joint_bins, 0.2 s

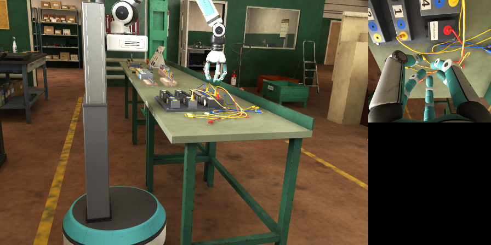R joints 19 36 112 4 34 35, 516 -147 1048, -2 5 -100, 53 -85 -6, 41, tips 0 -37 147, 16 -5 147, 15 20 146, -14 20 146, -16 -5 147. Torso joints 893. Base. Camera -79 -1717 1259, 26 93 -26, 97 -26 4

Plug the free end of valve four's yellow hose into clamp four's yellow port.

147 142 123 130 123 94 67 128 128 128 128 128 128 128 128 128 128 128 128 128 128 128 128 128 128 128
